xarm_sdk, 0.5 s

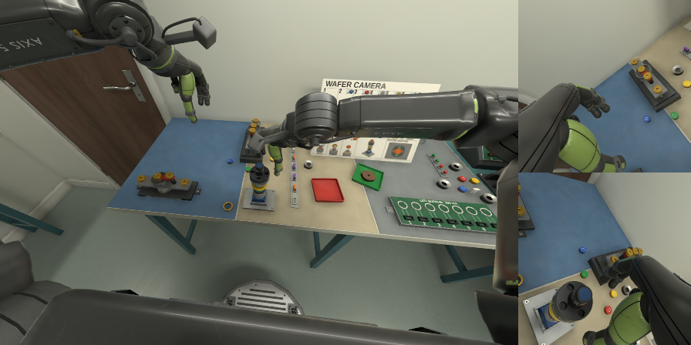R 436 16 187, 1 1 -100, 82 57 1, 71, tips 15 3 124, 24 90 126, 6 90 126, -10 40 63, -21 39 57. L 482 200 313, 0 0 -100, -100 1 0, 63, tips 15 -7 125, 24 -85 126, 6 -86 126, -10 -41 66, -22 -39 60. Base. Head 6 50. Camera 99 9 545, 63 6 -77, 10 -99 0
right.set_servo_cartesian([436.1, 15.8, 187.3, 179.4, -0.2, 124.9])
right.set_gripper_position(632)
right.move_thumb(14.8, 3.5, 124.2)
right.move_index(24.2, 89.7, 125.7)
right.move_middle(6.2, 90.0, 125.7)
right.move_ring(-9.8, 40.3, 63.3)
right.move_little(-21.3, 39.0, 57.1)
left.set_servo_cartesian([481.6, 200.0, 313.2, 179.8, -0.1, -90.3])
left.set_gripper_position(561)
left.move_thumb(15.3, -7.3, 124.5)
left.move_index(23.8, -85.5, 125.6)
left.move_middle(6.2, -85.9, 125.6)
left.move_ring(-9.8, -40.5, 65.6)
left.move_little(-21.7, -38.7, 59.7)
base.move(0.0, 0.0, 0.0)
head.move(5.8, 50.4)

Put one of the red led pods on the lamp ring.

right.set_servo_cartesian([441.5, 6.7, 194.0, 179.5, -0.2, 124.9])
right.move_thumb(14.9, 2.8, 124.2)
right.move_index(24.1, 89.7, 125.7)
right.move_middle(6.2, 89.8, 125.7)
right.move_ring(-9.8, 40.2, 65.8)
right.move_little(-21.3, 39.0, 59.3)
left.set_servo_cartesian([481.6, 200.0, 313.1, 179.9, 0.0, -90.4])
left.set_gripper_position(559)
left.move_thumb(15.0, -7.1, 124.5)
left.move_index(23.9, -85.3, 125.6)
left.move_middle(6.2, -85.8, 125.7)
left.move_ring(-9.8, -40.4, 65.2)
left.move_little(-21.5, -38.8, 59.8)
